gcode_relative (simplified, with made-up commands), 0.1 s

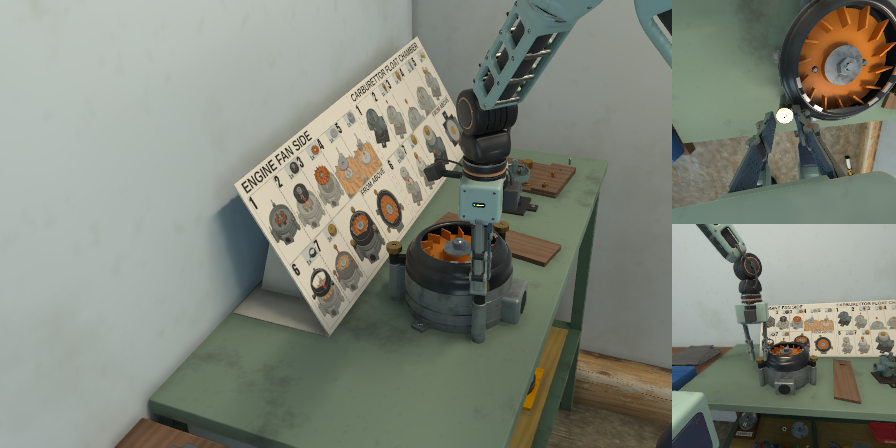R 407 -46 131, 0 0 -100, 15 -99 0, 32. Base. Camera 139 925 807, 41 -76 -50, -90 -44 -6

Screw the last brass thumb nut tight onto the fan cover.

G91 G1 X0.1 Y0.1 Z3.5
